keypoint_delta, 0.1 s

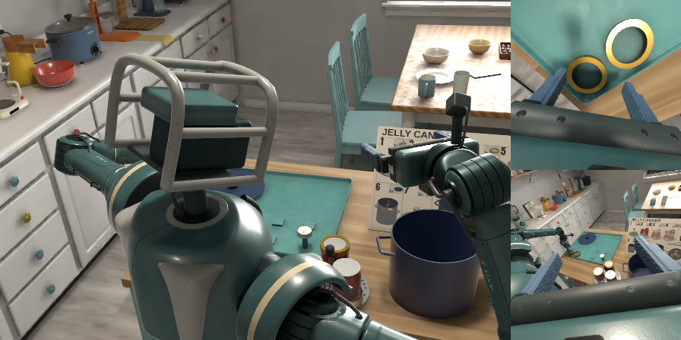R 197 422 767, -19 24 95, 98 -1 20, 110. L -274 939 1364, 1 100 0, 37 -1 -93, 84. Base. Camera 1876, -4 51 86, 100 8 0

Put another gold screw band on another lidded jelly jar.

R500500500 L483510510508500503491500495
